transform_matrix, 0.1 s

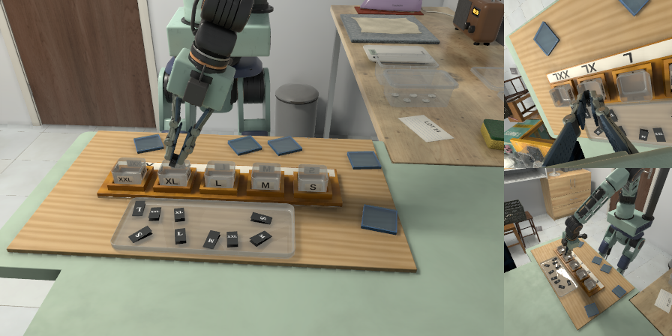R 528 -19 93, -2 -36 -93, 8 93 -37, 11. Base. Camera 1174 122 492, -83 0 -56, 0 100 0
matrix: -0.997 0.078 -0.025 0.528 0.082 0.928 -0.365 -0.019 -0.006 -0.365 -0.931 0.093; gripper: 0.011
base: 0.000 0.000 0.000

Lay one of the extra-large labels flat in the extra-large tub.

matrix: -0.997 0.069 -0.030 0.526 0.076 0.924 -0.375 -0.020 0.001 -0.376 -0.927 0.092; gripper: 0.009
